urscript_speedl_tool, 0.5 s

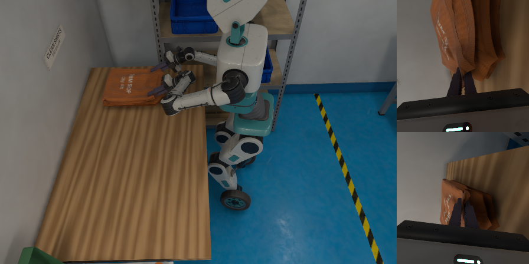R -306 1243 1547, -88 47 -2, 47 88 0, 8. L -302 1245 1337, -88 47 -1, 47 88 1, 7. Base. Camera 2071, -2 76 64, 100 2 0

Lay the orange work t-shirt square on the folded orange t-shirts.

speedl(in_tool([0.000, 0.013, 0.001, -0.01, 0.00, 0.00]), a=5) # right
rq_move(255) # right
speedl(in_tool([-0.001, 0.010, 0.002, 0.00, 0.00, 0.00]), a=5) # left
rq_move(255) # left
set_base([0.000, 0.000, 0.000])
